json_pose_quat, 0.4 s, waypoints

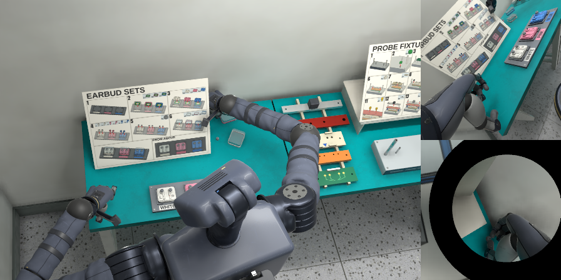R 674 -279 -1, 6 -20 -98, 95 30 0, 0, tips 17 35 106, 19 56 108, 7 43 69, -10 40 62, -21 40 56. L 400 215 77, 0 0 -100, -74 67 0, 32, tips 16 -14 108, 16 -79 109, 6 -43 74, -10 -40 66, -21 -39 60. Base. Camera -299 273 1659, 44 -26 -86, -39 -92 7
{"right": {"position": [0.674, -0.279, -0.001], "rotation": [0.084, 0.587, 0.802, -0.064], "gripper": 0.000, "thumb": [0.017, 0.035, 0.106], "index": [0.019, 0.056, 0.108], "middle": [0.007, 0.043, 0.069], "ring": [-0.010, 0.040, 0.062], "little": [-0.021, 0.040, 0.056]}, "left": {"position": [0.400, 0.215, 0.077], "rotation": [0.001, 0.404, -0.915, 0.002], "gripper": 0.032, "thumb": [0.016, -0.014, 0.108], "index": [0.016, -0.079, 0.109], "middle": [0.006, -0.043, 0.074], "ring": [-0.010, -0.040, 0.066], "little": [-0.021, -0.039, 0.060]}, "base": [0.000, 0.000, 0.000]}

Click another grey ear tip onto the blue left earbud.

{"right": {"position": [0.673, -0.280, 0.009], "thumb": [0.018, 0.036, 0.106], "index": [0.019, 0.053, 0.107], "ring": [-0.010, 0.041, 0.061]}, "left": {"little": [-0.021, -0.039, 0.059]}}
